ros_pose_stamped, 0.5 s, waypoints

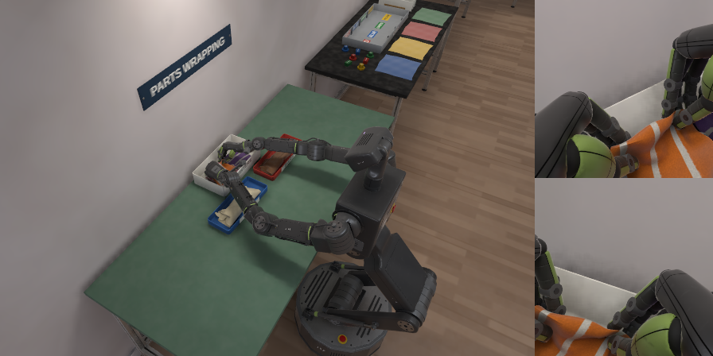R 795 -53 52, 37 49 -79, 90 4 44, 0, tips 16 36 125, 23 50 126, 4 51 125, -12 47 122, -28 49 110. L 773 23 47, 40 -34 -85, -90 5 -44, 0, tips 15 -39 125, 20 -54 126, 4 -52 126, -13 -47 122, -27 -49 110. Base. Camera -171 995 1407, 38 -57 -73, -84 -54 -1
right_pose: {position: {x: 0.7953, y: -0.0528, z: 0.0525}, orientation: {x: -0.611, y: -0.722, z: -0.324, w: 0.021}}
right_gripper: {position: 0.0000}
right_thumb: {thumb_x: 0.0155, thumb_y: 0.0358, thumb_z: 0.1247}
right_index: {index_x: 0.0234, index_y: 0.0496, index_z: 0.1255}
right_middle: {middle_x: 0.0044, middle_y: 0.0506, middle_z: 0.1252}
right_ring: {ring_x: -0.0123, ring_y: 0.0469, ring_z: 0.1217}
right_little: {little_x: -0.0276, little_y: 0.0493, little_z: 0.1095}
left_pose: {position: {x: 0.7725, y: 0.0233, z: 0.0473}, orientation: {x: -0.635, y: 0.722, z: -0.270, w: 0.039}}
left_gripper: {position: 0.0000}
left_thumb: {thumb_x: 0.0146, thumb_y: -0.0388, thumb_z: 0.1253}
left_index: {index_x: 0.0204, index_y: -0.0537, index_z: 0.1264}
left_middle: {middle_x: 0.0039, middle_y: -0.0516, middle_z: 0.1261}
left_ring: {ring_x: -0.0128, ring_y: -0.0472, ring_z: 0.1220}
left_little: {little_x: -0.0273, little_y: -0.0488, little_z: 0.1096}
base: {forward: 0.0000, left: 0.0000, turn_left: 0.000}

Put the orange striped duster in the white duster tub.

right_pose: {position: {x: 0.7956, y: -0.0534, z: 0.0528}, orientation: {x: -0.611, y: -0.722, z: -0.324, w: 0.020}}
right_thumb: {thumb_x: 0.0166, thumb_y: 0.0550, thumb_z: 0.1178}
right_index: {index_x: 0.0201, index_y: 0.0377, index_z: 0.1211}
right_middle: {middle_x: 0.0039, middle_y: 0.0457, middle_z: 0.1232}
right_ring: {ring_x: -0.0123, ring_y: 0.0466, ring_z: 0.1215}
right_little: {little_x: -0.0275, little_y: 0.0493, little_z: 0.1095}
left_pose: {position: {x: 0.7750, y: 0.0234, z: 0.0467}, orientation: {x: -0.635, y: 0.722, z: -0.271, w: 0.039}}
left_gripper: {position: 0.0302}
left_thumb: {thumb_x: 0.0150, thumb_y: -0.0235, thumb_z: 0.1244}
left_index: {index_x: 0.0209, index_y: -0.0694, index_z: 0.1261}
left_middle: {middle_x: 0.0038, middle_y: -0.0684, middle_z: 0.1252}
left_ring: {ring_x: -0.0133, ring_y: -0.0672, ring_z: 0.1219}
left_little: {little_x: -0.0274, little_y: -0.0705, little_z: 0.1096}
